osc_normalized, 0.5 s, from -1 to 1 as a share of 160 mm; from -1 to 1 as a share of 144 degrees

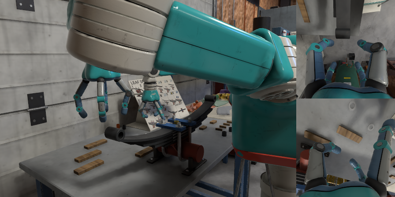R 528 -103 120, 0 1 -100, -44 -90 -1, 33, tips 0 -23 111, 95 0 110, 0 23 111, -96 0 109. L 376 367 262, -1 -1 -100, -78 -63 1, 77, tips 0 45 123, 45 0 123, 0 -45 123, -45 0 123. Base. Camera 18 755 381, 51 -84 -17, -86 -52 -3

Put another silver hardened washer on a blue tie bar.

[0.390, -0.448, -0.421, 0.000, 0.001, 0.085, 0.48, 0.000, 0.000, 0.000, 0.000, 0.000, 0.000, 0.000, 0.000, 0.000, 0.000, 0.000, 0.000, 0.000, 0.000, 0.000, 0.000, 0.000, 0.000, -0.21, 0.000, 0.000, 0.000, 0.000, 0.000, 0.000, 0.000, 0.000, 0.000, 0.000, 0.000, 0.000, 0.000, 0.000, 0.000]
